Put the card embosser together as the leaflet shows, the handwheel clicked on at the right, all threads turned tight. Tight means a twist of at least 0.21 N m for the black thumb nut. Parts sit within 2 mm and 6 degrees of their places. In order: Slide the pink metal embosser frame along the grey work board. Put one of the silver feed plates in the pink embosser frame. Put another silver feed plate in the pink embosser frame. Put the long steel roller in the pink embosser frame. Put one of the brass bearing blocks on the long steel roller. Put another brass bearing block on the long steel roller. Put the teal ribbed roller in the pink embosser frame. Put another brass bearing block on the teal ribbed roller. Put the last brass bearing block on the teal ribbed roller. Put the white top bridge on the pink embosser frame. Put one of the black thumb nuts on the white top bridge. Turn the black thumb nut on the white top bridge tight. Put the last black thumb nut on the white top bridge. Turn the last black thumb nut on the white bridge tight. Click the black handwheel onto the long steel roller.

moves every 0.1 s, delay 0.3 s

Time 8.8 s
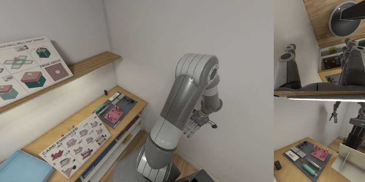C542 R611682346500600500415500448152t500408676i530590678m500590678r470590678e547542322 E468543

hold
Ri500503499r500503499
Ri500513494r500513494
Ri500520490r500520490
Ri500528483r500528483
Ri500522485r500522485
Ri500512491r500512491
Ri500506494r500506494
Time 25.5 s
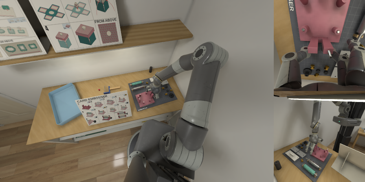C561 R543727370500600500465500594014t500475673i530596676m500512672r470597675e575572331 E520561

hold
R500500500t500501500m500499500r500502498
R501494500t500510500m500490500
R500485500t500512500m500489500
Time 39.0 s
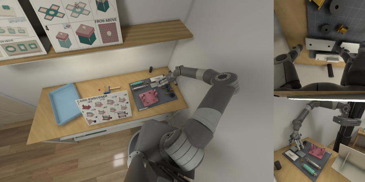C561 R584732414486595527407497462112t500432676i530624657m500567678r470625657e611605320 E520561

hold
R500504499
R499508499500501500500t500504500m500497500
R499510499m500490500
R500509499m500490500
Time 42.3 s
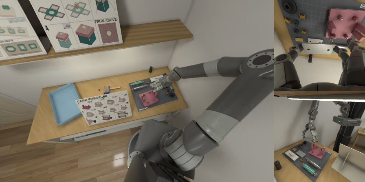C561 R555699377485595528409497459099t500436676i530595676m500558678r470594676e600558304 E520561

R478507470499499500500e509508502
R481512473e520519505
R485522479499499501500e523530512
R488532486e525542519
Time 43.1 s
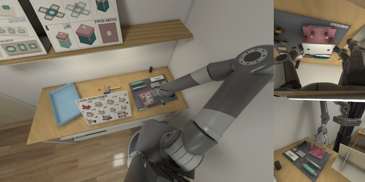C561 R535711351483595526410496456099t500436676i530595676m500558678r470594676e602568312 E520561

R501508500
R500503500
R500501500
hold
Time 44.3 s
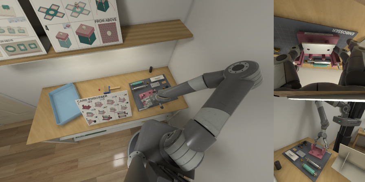C561 R535723351482594529411496455099t500436676i530595676m500558678r470594676e608581315 E520561

R500502500
hold
hold
Rt500507500m500491500
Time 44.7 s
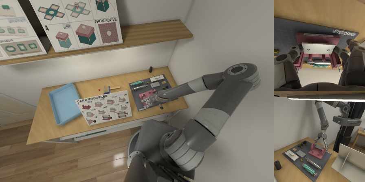C561 R535725351481594529411496455099t500435676i530595676m500557678r470594676e610585315 E520561

Rt500501500m500499500
Rt500499500m500501500
Rt500497500m500502500
Rt500496501m500503500
Rt500491501i500507497m500509500r500507497
Rt500489500i500516491m500513500r500518490
Rt500492500i500517490r500520489
Rt500497499i500516490m500505500r500519488
R500499500t500501499i500513490r500514490
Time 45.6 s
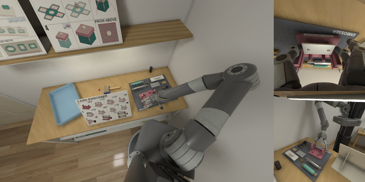C561 R535725351481594529411496455109t500430676i530596676m500562678r470595676e610585315 E520561

R501495498t500502500i500511491r500509493
R501490497i500508494r500505495
R502484496r500503497
R502481495
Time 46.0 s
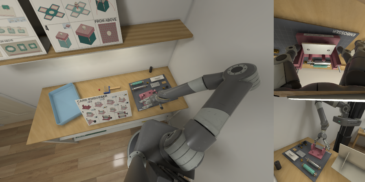C561 R535725351481594529411496455125t500424676i530616664m500572678r470619662e610585315 E520561

R502483495
R502487496
hold
Ri500500499
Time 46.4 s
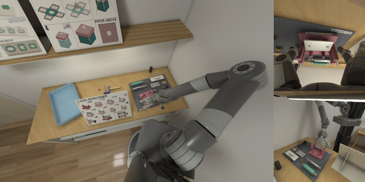C561 R536719349481594529411496455124t500425676i530624657m500572678r470624657e609578311 E520561

R500500500
Ri500501499
hold
hold
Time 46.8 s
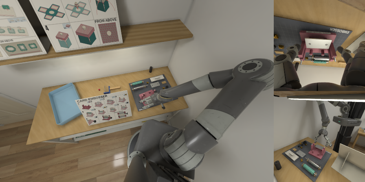C561 R536715348481594529411496455124t500425676i530624658m500572678r470624657e609574309 E520561

R505497509497501499500t500505500m500494500
R510493518495501497500
R510491520495501497500e460465510
R508492516495501498500t500503500
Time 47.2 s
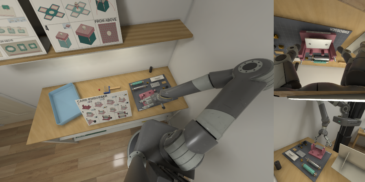C561 R537715349482594528410496456122t500426676i530625656m500571678r470624657e606571310 E520561

R508492515495501498500t500498500m500498500
R508493516496502497500t500501501i500498502m500494501r500498501e472484504
R508493517496502497500t500502500i500500501m500500501r500501500e489494501
R510493518495501497500e503502500
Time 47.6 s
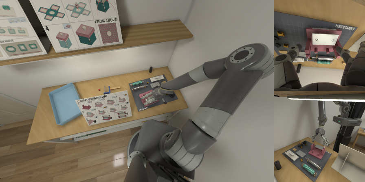C561 R541712356485597522410496457113t500430676i530625657m500567678r470624657e594561313 E520561

R512492522493502497500m500503500
R513492526492502496500
R512493530491502496500
R512499537489503495500i500502498
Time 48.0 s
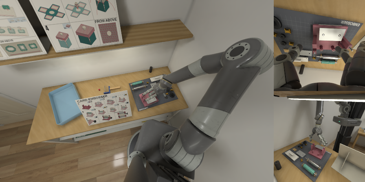C561 R545709364490598515408497460111t500431676i530624658m500566679r470625657e588557314 E520561

R510508543487503494500
R505519542487503494500
R500526539489503494500
R499527535490503495500
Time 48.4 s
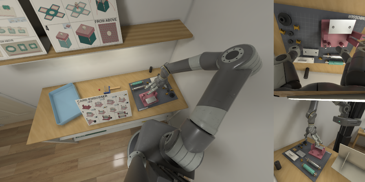C561 R551708381498600497406497465111t500432676i530623659m500567678r470625657e590570322 E520561

R499524531491502495500
R499523529492502495500
R499522526493502496500
R499521523494502497500
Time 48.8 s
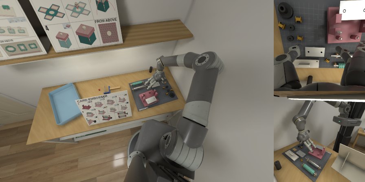C561 R551719396504598480405497469111t500432676i530623659m500567678r470625657e578591337 E520561

R500519520495501497500
R500516516496501497500
R499512510
R500507505500500498500
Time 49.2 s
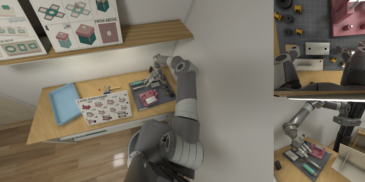C561 R551727405506595470404498472111t500432676i530623659m500567678r470625657e568607343 E520561

R501503502
hold
R500501500500500500500
hold
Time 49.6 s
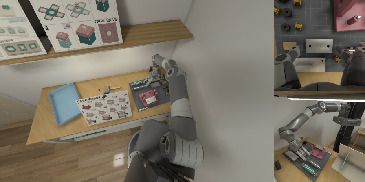C561 R551731409509594467404499473111t500432676i530623659m500567678r470625657e558620345 E520561

hold
hold
R501503500
R501508500t500504500i500502498m500497500
R500510500t500505500m500490500
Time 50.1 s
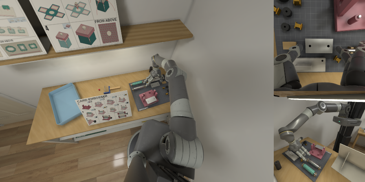C561 R551732409509594467404499473111t500432676i530623659m500567678r470625657e558620345 E520561

R500509500
R500506499m500496500
R501503500t500497500
Rt500501500i500502498m500494500r500498502
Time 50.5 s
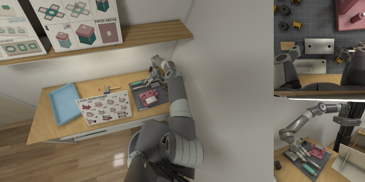C561 R551735409509594467404499473103t500435676i530622659m500561678r470625657e557623345 E520561

Rt500506501i500498502m500487500r500493506
Rt500510500i500494505m500483499r500493506
R500501500i500491507r500492506
Rt500513500i500491506m500483499r500492506
Ri500494504m500483499r500492506
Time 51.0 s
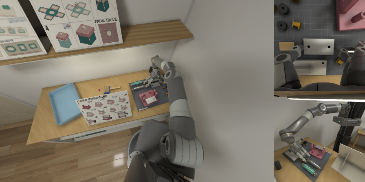C561 R551736409509594467404499473100t500435676i530620661m500558678r470621660e557625345 E520561

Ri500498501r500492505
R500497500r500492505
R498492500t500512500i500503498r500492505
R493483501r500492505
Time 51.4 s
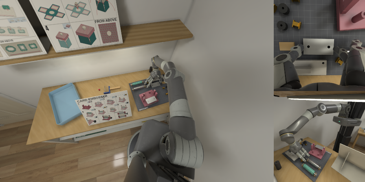C561 R551736409509594467404499473098t500435676i530607671m500557678r470613666e557625345 E520561

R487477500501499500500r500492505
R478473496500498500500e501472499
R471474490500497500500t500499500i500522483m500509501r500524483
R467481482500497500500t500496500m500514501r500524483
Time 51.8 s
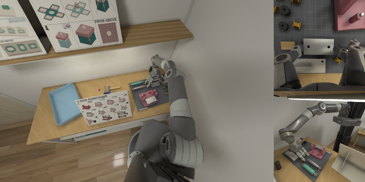C561 R549731409509594467404500473092t500438676i530604673m500554678r470602673e557618345 E520561

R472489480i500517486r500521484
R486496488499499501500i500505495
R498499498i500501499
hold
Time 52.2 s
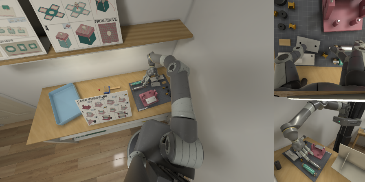C561 R538722405510594469405500469085t500443676i530619662m500551678r470617664e557607345 E520561

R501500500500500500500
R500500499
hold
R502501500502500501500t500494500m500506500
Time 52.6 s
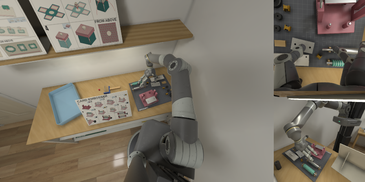C561 R534721402510594468405499468091t500442676i530625657m500556678r470624657e557604345 E520561

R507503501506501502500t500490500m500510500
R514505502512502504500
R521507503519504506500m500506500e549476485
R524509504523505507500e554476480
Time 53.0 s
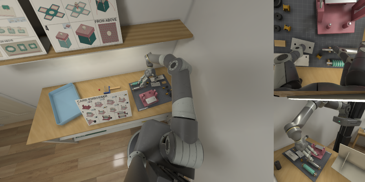C561 R535721402510595469405499468093t500441676i530625657m500557678r470624657e559604344 E520561

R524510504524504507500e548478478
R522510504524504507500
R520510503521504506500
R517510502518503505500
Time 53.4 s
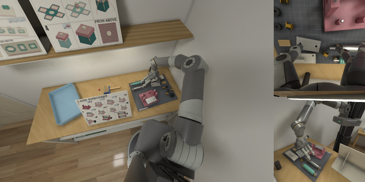C561 R543725404502600494404501473110t500433676i530625657m500566678r470624657e576595339 E520561

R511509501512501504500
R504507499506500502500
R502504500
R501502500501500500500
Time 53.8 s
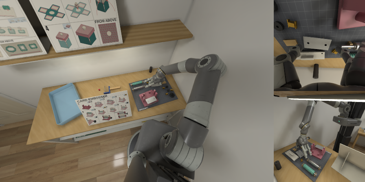C561 R551730406495597525402500479111t500432676i530625657m500566678r470624657e586588333 E520561

hold
R500500500
hold
hold
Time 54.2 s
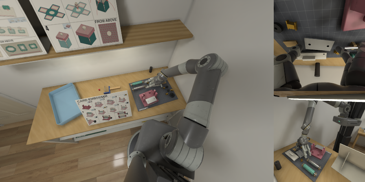C561 R553732406493595530402500479111t500432676i530625657m500566678r470624657e586587333 E520561

R500504500
R500508500t500506500m500496500
R500510500m500490500
R501510501m500495500
R500507501t500502500m500495500
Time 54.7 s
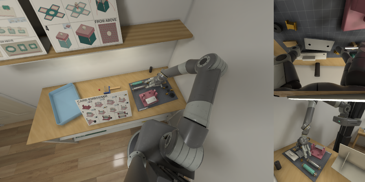C561 R552733406493595530402499479111t500432676i530625657m500566678r470624657e585588333 E520561

Rt500498500
R499502500t500502500i500497503m500490500r500497503
Rt500507501i500493506m500485500r500494505
Rt500510501i500493506m500484500r500493506
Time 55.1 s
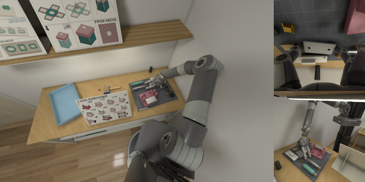C561 R553736406493595530402500479101t500436676i530625657m500561678r470624657e585590334 E520561

Rt500513500i500492506m500483499r500492506
Ri500492506r500492506
Ri500492506m500483500r500492506
R500501500t500511500i500492505m500482500r500492505
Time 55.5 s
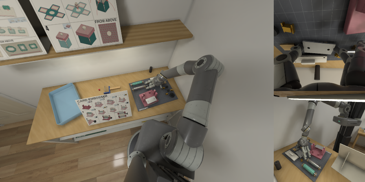C561 R553736407493595530402500479099t500436676i530618662m500559678r470619662e585590334 E520561

R500497500i500492505r500492505
R498491500i500493504r500492505
R493480501i500493504r500492505
R487471501500501500500i500494503r500492504
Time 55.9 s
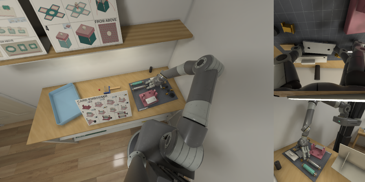C561 R553736406493595530402499479099t500437676i530608670m500559678r470609668e585590334 E520561

R481465500500504500500i500495503r500492504
R476466499500509500500i500496502r500494503
R477474496500517500500e462470500
R480483493500525500500e453473502
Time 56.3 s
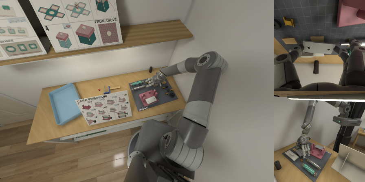C561 R549726407494595530402499481098t500437676i530601674m500558678r470599674e584584333 E520561

R484490491500530500500e454482503
R487496490499534499500i500498500
R488500489499537499500
R487500488500542500500i500498501
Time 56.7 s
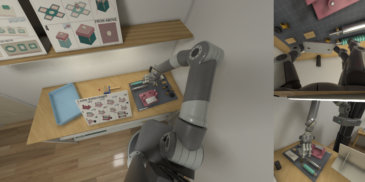C561 R540716405502595531401499511099t500437676i530597675m500559678r470595676e569571332 E520561

R486499487500546500500
R485500486499547500500
R485500486499547500500e479512507
R486500486499548499500e484514507
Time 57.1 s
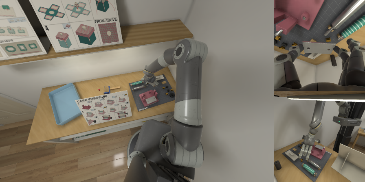C561 R534715399519595524425499566099t500436676i530595676m500558678r470595676e552569334 E520561

R486500486500548499500
R486500487500547500500
R487500487500547500500
R488500487499546500500
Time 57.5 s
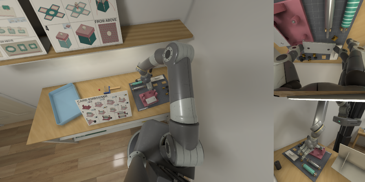C561 R528715393531595504489499599099t500436676i530595677m500558678r470595676e542573336 E520561

R489501486499545501500e505509504
R495501484500540501500e511503502
R502503481500533500500e513499500
R508507481500522500500
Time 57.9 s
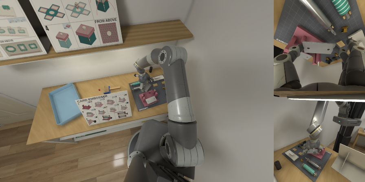C561 R521716385524595480565499576099t500436676i530595677m500558678r470595676e539579339 E520561

R510510484500512501500
R508511490500505501500
R506510495
R503507498
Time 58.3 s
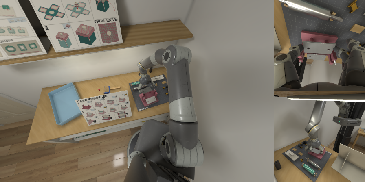C561 R524718378515595473588499548099t500436676i530595677m500558678r470595676e544578339 E520561

R501503500
hold
hold
hold
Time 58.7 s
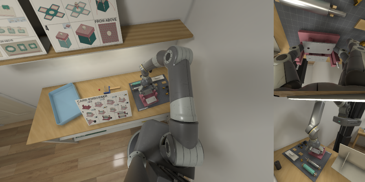C561 R525722376515595473588500547099t500436676i530595677m500558678r470595676e545580339 E520561

R499501500499500499500
R499503501499500497500
R499504501
R499505500499500498500
R500505500
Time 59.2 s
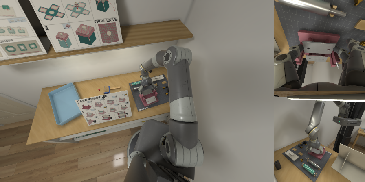C561 R525722376516595472588499547099t500436676i530595677m500558678r470595676e544580340 E520561

R500505500
R500503500
hold
hold
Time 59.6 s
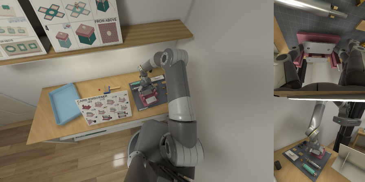C561 R525724377518594471588497547099t500436676i530595677m500558678r470595676e542583340 E520561

Rt500508501m500488500
R500501500501500501500t500502500m500496500
Rt500499500m500501500
Rt500498500m500502500
Rt500497500m500503500
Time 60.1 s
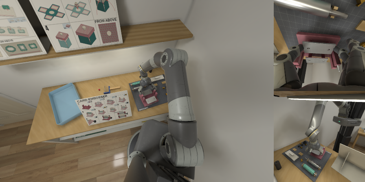C561 R525725377518594472588497547099t500436676i530595677m500559678r470595676e542584341 E520561

Rt500495501i500502499m500505500r500502499
Rt500490501i500516491m500512500r500515492
Rt500491500i500517491r500519489
Rt500495500i500516490m500507500r500519488
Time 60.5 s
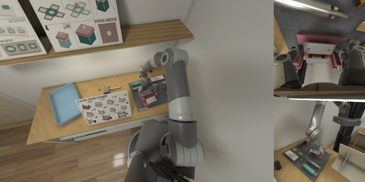C561 R525725377517594472588498547106t500433676i530595677m500562678r470595676e542583340 E520561

R500499500t500499500i500515489r500516489
R500495501i500511491r500512491
R499489503t500501500i500510492
R498484504t500501499r500503497
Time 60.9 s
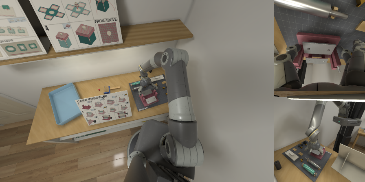C561 R525725377517594472588498547124t500425676i530612667m500572678r470614665e542583340 E520561

R498481505
R498483505i500501499r500501499
R498487504499500499500
R499493501
